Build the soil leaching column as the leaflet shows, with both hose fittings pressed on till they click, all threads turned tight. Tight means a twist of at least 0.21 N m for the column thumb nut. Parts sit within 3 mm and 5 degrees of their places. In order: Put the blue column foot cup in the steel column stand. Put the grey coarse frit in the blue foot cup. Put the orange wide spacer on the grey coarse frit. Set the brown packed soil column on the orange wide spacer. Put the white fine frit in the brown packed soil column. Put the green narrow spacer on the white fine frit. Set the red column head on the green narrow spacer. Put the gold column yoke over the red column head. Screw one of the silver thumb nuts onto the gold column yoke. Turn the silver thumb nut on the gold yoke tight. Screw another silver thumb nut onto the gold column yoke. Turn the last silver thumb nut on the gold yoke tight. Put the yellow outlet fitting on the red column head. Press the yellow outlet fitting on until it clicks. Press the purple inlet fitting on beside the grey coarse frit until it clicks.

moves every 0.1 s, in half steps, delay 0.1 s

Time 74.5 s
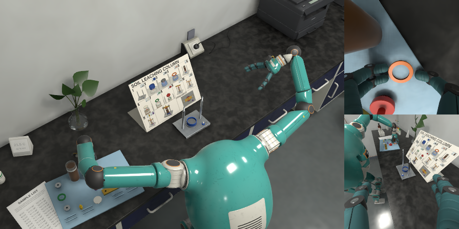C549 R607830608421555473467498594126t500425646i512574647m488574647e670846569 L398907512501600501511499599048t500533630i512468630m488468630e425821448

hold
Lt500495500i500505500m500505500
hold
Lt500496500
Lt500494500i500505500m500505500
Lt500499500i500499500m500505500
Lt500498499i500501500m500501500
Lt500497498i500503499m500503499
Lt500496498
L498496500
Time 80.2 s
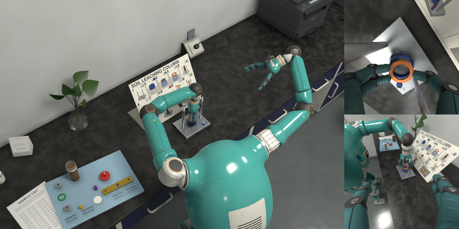C549 R607830608421555473467498594126t500425646i512574647m488574647e670846569 L529894590500600499504501600040t500529630i512472630m488473631e472831543

hold
L500500500
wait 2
L500508500502500502500
L500516500503500504500
L500518498501500504500
L502512500
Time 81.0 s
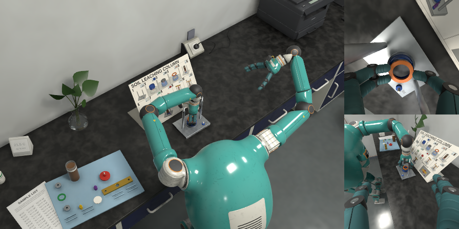C549 R607830608421555473467498594126t500425646i512574647m488574647e670846569 L529897590499600501504500600040t500529630i512472630m488473631e473832543

L502506500
hold
hold
hold
hold
Lt500498499i500501500m500502499
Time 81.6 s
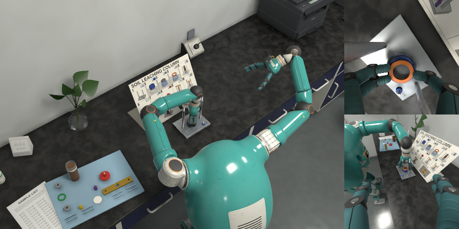C549 R607830608421555473467498594126t500425646i512574647m488574647e670846569 L529898590498600500504500600040t500530630i512472630m488473630e473832544

Lt500499500i500501500m500501500
Lt500502500i500498500m500498500
Lt500503500i500497500m500497500
Lt500504500i500496501m500496500
Lt500503500i500497500
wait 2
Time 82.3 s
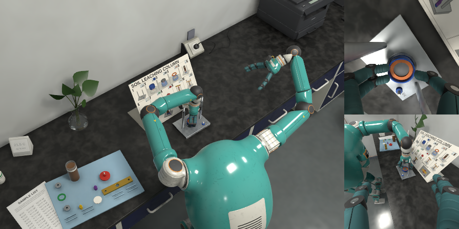C549 R607830608421555473467498594126t500425646i512574647m488574647e670846569 L529898590498600500504500600047t500533630i512469630m488470630e473832544

L502490500
L502470498500500498500
L501444496501500494500
L503422490503502490500m500499501
L495402480506504487500t500499500
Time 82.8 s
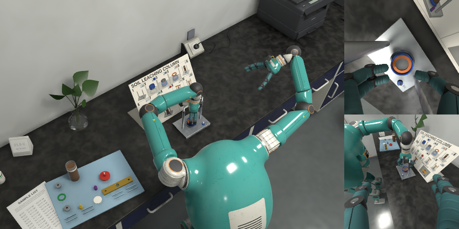C549 R607830608421555473467498594126t500425646i512574647m488574647e670846569 L530887589502600502504498600048t500534630i512468630m488469630e470827542

L486390472512504488500
L469386464525502490500
L447396453538502499500
L426416446545502506500
L409438440546500512500
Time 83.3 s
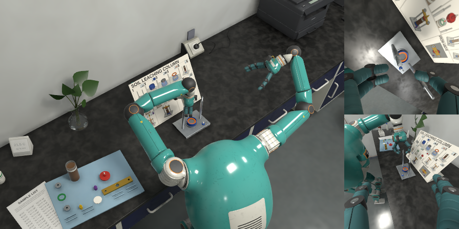C549 R607830608421555473467498594126t500425646i512574647m488574647e670846569 L519859579507595529507470595048t500533630i512468630m488468631e450813526

L399460440538500515500e414476391
L393476440527502518500e421488388
L389490443515502520500e436496390
L387500443507500519500
L389508443499500518500
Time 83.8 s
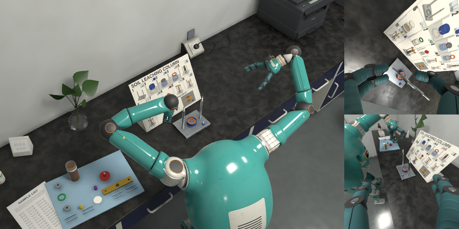C549 R607830608421555473467498594126t500425646i512574647m488574647e670846569 L492853565494586551513450586048t500533630i512468630m488468631e433810501

L389512441493502521500
L389514441491502521500
L388516439491500520500
L388516439489500520500
L390516439486500518500
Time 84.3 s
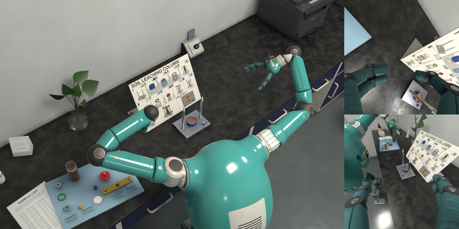C549 R607830608421555473467498594126t500425646i512574647m488574647e670846569 L459857547477586545524460588048t500533630i512468630m488468631e424814465

L390518437486500514500
L392518437483502510500
L392518437483504506500
L390518435480504503500e526504424
L390520435479504497500e522508442
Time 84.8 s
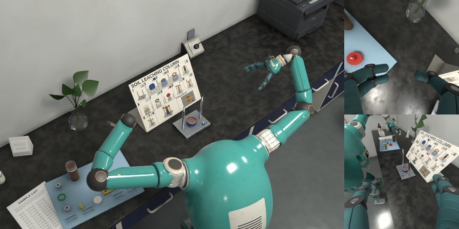C549 R607830608421555473467498594126t500425646i512574647m488574647e670846569 L429862530471590533529475593048t500533630i512468630m488468631e430815439

L390520435479504493500e516508459
L392520435476506489500
L392518435476506485500
L391520433475506483500
L396520436477508481500
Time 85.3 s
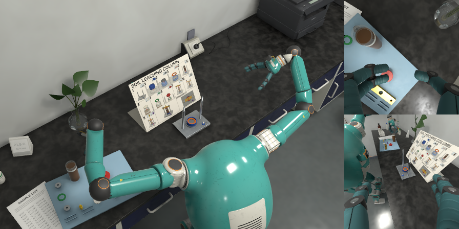C549 R607830608421555473467498594126t500425646i512574647m488574647e670846569 L402867514482597517531490594048t500533630i512468630m488468631e432815433

L405518441479506481500
L418516449481506482500
L438512462486504488500
L456506476491502491500
L474504486493502495500
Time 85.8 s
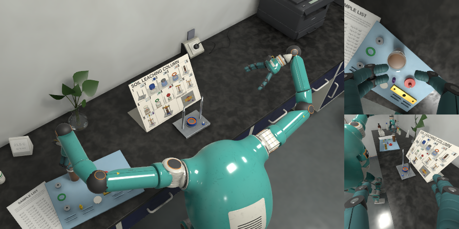C549 R607830608421555473467498594126t500425646i512574647m488574647e670846569 L380871500500600501536499593048t500533630i512468630m488468631e427816442

hold
L498500498
hold
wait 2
L500514500502500500500t500504505i500495506m500495506
L500528500504500499500
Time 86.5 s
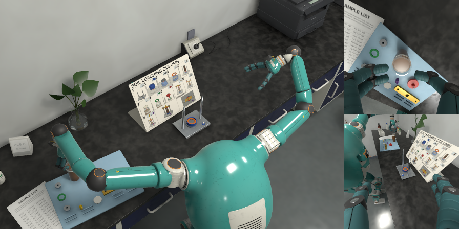C549 R607830608421555473467498594126t500425646i512574647m488574647e670846569 L379871499500600500536500593048t500533630i512468630m488468631e427817443

L500534500t500503504
L500532500
L500530500
L500528500
L500524500
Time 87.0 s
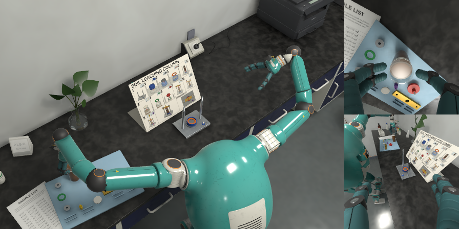C549 R607830608421555473467498594126t500425646i512574647m488574647e670846569 L379880499501600501536499593056t500536635i512463636m488463637e427817443

L500520500t500501501
L500512500
hold
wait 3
Lt500495495i500506495m500505494
Lt500495494
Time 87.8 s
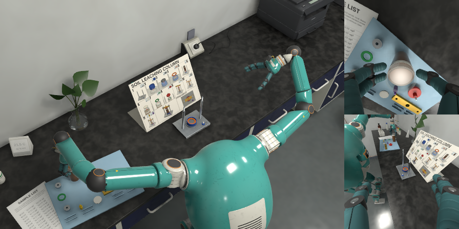C549 R607830608421555473467498594126t500425646i512574647m488574647e670846569 L379883500501600501536499593055t500536635i512464635m488464636e427817443

Lm500505495
Li500504498m500504498
Li500504499m500504499
hold
Lt500500501i500501499m500500499
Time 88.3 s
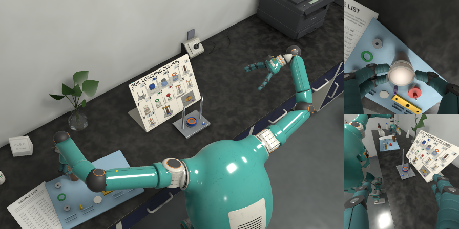C549 R607830608421555473467498594126t500425646i512574647m488574647e670846569 L379883499501600501536499593045t500533630i512471631m488470631e427817443

Lt500498502i500503499m500503499
Lt500493500i500506498m500506498
Lt500489498i500509497m500509497
L500494500i500508497
L500484500t500490495i500509497m500509498
L500472500
L500466500m500508498
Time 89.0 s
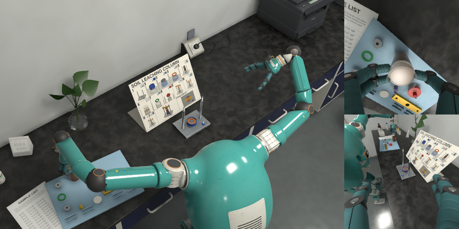C549 R607830608421555473467498594126t500425646i512574647m488574647e670846569 L379881500501600501536499593042t500531631i512472630m488472630e427817443

L500472500
L500486500
hold
hold
L518496514500504500500
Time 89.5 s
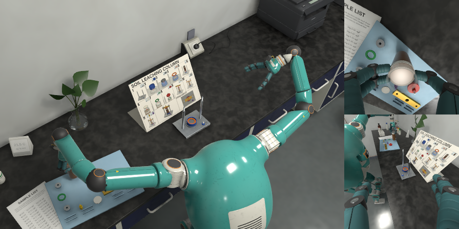C549 R607830608421555473467498594126t500425646i512574647m488574647e670846569 L378877500501600501536499593041t500531630i512472630m488472631e427817443

L536494529500510500500
L557492544500516500500
L571492557500518500500
L580492563502520500500
L582492567502522500500
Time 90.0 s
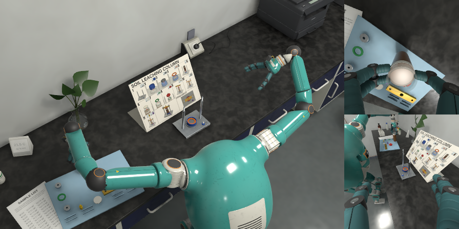C549 R607830608421555473467498594126t500425646i512574647m488574647e670846569 L394876512500600501549499587041t500531630i512472630m488472631e427817444

L586490569500524500500
L584490567500524500500
L586492569500524500500
L584492567500522500500e489502552
L584490567502522498500e492496558
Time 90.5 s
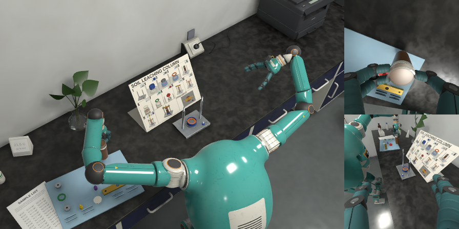C549 R607830608421555473467498594126t500425646i512574647m488574647e670846569 L417874529500600501567500574041t500531630i512472630m488472631e424818455

L586488569502524498500
L586492567500524500500
L584492567500522500500
L584492567500522500500
L586492567500524500500e508498582
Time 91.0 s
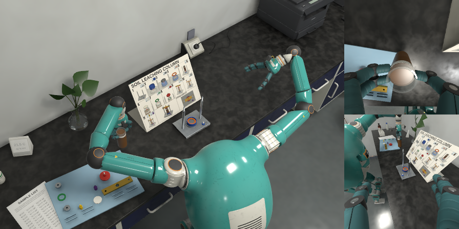C549 R607830608421555473467498594126t500425646i512574647m488574647e670846569 L440872547500600501581499558041t500531630i512472630m488472631e423818475

L586492567500524500500e514496587
L586490565502522500500e520496586
L586492565502522500500e526496587
L586492565500524500500e533496588
L588490566500524500500e539500589
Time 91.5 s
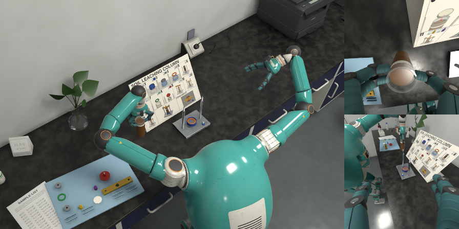C549 R607830608421555473467498594126t500425646i512574647m488574647e670846569 L461870563500600501591500541041t500531630i512472630m488472631e427817494

L588492564500524500500t500490495i500508498e544498585
L588492564502524500500
L588492562502524500500
L589496560500524500500
L591492558500524500500
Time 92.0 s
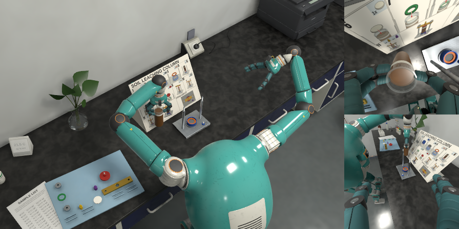C549 R607830608421555473467498594126t500425646i512574647m488574647e670846569 L488869582500600501599500517041t500531630i512472631m488472631e445817522

L594494551502524500500
L597498545502526500500
L601500530502528500500e574498552
L604504518500526500500e570494541
L597508502500524500500
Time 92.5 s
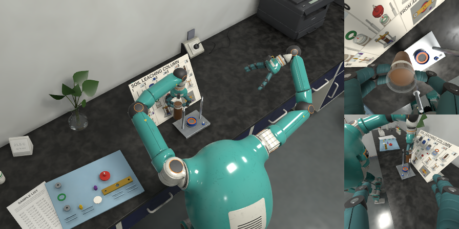C549 R607830608421555473467498594126t500425646i512574647m488574647e670846569 L515869592500600500600500492041t500531630i512472631m488472631e465817537

L582510492502522500500
L561508487502516500500
L539506488502510500500
L519502493500506500500
hold
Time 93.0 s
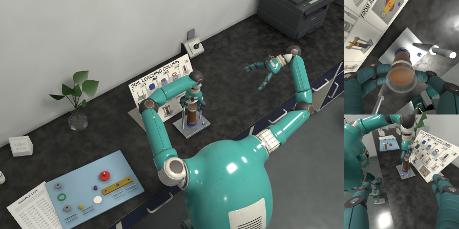C549 R607830608421555473467498594126t500425646i512574647m488574647e670846569 L529871590500600501598500479041t500531630i512472631m488472631e473818541

hold
hold
hold
L500510500
L500520502
L500522502
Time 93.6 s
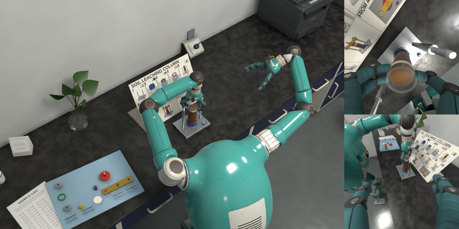C549 R607830608421555473467498594126t500425646i512574647m488574647e670846569 L529874590500600501598500479041t500531630i512472631m488472631e473819541

L500516500
L500510498
hold
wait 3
L500498500
hold
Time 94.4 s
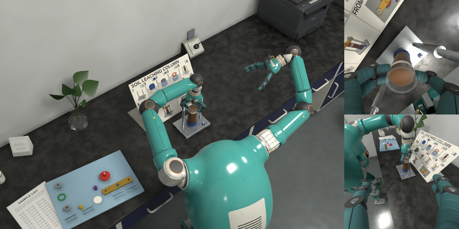C549 R607830608421555473467498594126t500425646i512574647m488574647e670846569 L529876590500600501598500479041t500531629i512472631m488472631e472820541

hold
hold
L500498500
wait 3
L500500500t500493497i500506498m500505498
Lt500498500i500502500m500502500
Lt500501500i500499500m500499500
Lt500502500i500498500m500498500
Lt500503501i500496500m500496500
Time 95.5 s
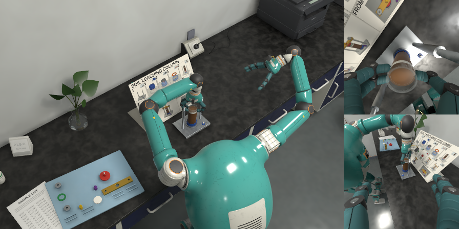C549 R607830608421555473467498594126t500425646i512574647m488574647e670846569 L529876590500600501598500479045t500533630i512471631m488470631e472820541

Lt500504502i500494502m500495502
Lt500504503i500494504m500495504
Lt500502503i500496503
hold
Lt500499501
L500496500
L500478500
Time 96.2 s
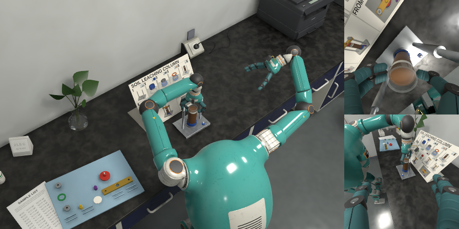C549 R607830608421555473467498594126t500425646i512574647m488574647e670846569 L529876590500600501598500479054t500536634i512465634m488465635e472820541

L498456500
L492440497504500499500
L480432491510500499500
L452432476524502497500
L422436461536504497500
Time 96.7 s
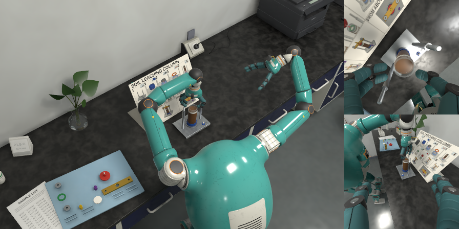C549 R607830608421555473467498594126t500425646i512574647m488574647e670846569 L526862589501600507598500479054t500536634i512465634m488465635e465812536

L403446441540504498500
L399462426539502503500
L399478417533500505500
L403492411525500509500e411498369
L402500409518498512500e431498368
